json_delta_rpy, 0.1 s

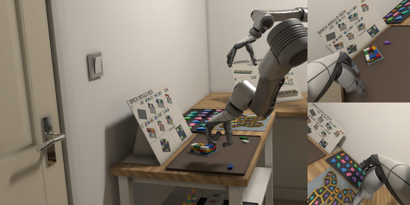R 526 -421 297, 0 0 -100, 100 0 0, 104, tips 9 -10 133, 25 112 135, 7 113 135, -11 113 131. L 599 191 67, 1 -1 -100, -96 27 -1, 11, tips 16 -31 122, 18 -71 124, 7 -47 80, -10 -44 71. Camera 469 1637 528, 24 -95 -19, -97 -23 -6

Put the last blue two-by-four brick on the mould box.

{"left": {"position": {"x": -10.5, "y": 18.5, "z": -4.0}, "rotation": {"roll": 0.0, "pitch": 0.0, "yaw": 2.6}}}
